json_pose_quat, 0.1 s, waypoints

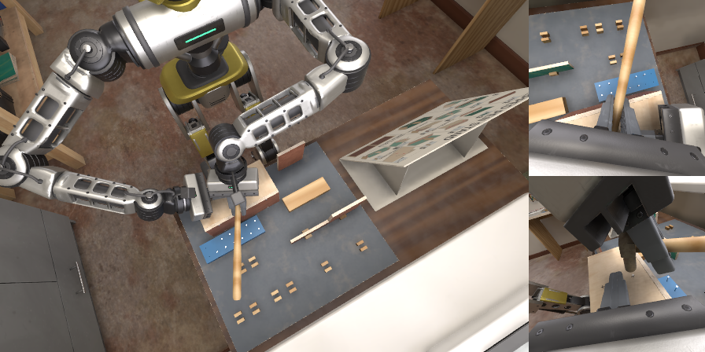R 388 -97 113, 16 90 -41, 99 -17 1, 0. L 452 -107 142, 39 -21 -89, -45 -89 1, 13. Base. Camera 638 -88 806, -33 11 -94, 47 88 -6
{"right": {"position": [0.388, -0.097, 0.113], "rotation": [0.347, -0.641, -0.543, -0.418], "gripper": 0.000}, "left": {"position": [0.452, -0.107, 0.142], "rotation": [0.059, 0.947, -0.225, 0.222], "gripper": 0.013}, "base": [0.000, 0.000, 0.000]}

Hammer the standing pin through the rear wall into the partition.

{"right": {"rotation": [0.347, -0.641, -0.543, -0.417]}, "left": {"position": [0.453, -0.107, 0.122], "rotation": [0.057, 0.948, -0.223, 0.222], "gripper": 0.000}, "base": [-0.001, 0.000, 0.000]}
